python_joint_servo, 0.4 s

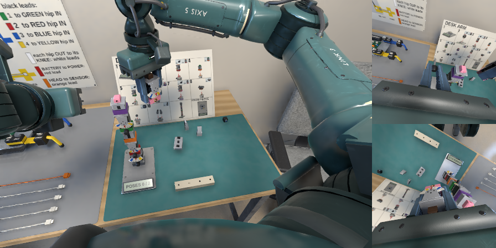R joints 100 36 -85 95 -81 99 42, 473 -150 297, 0 0 -100, -32 95 0, 36. L joints 101 34 -94 125 44 -73 82, 491 29 325, 78 -27 -57, -33 -94 -1, 13. Torso joints 374. Base. Head -30 45. Camera 100 -40 562, 61 -35 -71, -50 -87 0
right.servo_j([1.741, 0.635, -1.492, 1.666, -1.417, 1.730, 0.726])
right.gripper.move(0.036)
left.servo_j([1.769, 0.588, -1.637, 2.185, 0.776, -1.279, 1.427])
left.gripper.move(0.013)
torso.move(0.374)
base.move(0.000, 0.000, 0.000)
head.move(-0.523, 0.786)

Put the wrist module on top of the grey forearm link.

right.servo_j([1.883, 0.393, -1.499, 1.422, -1.314, 1.792, 1.228])
right.gripper.move(0.026)
left.servo_j([1.770, 0.588, -1.636, 2.185, 0.778, -1.279, 1.426])
left.gripper.move(0.000)
head.move(-0.520, 0.786)
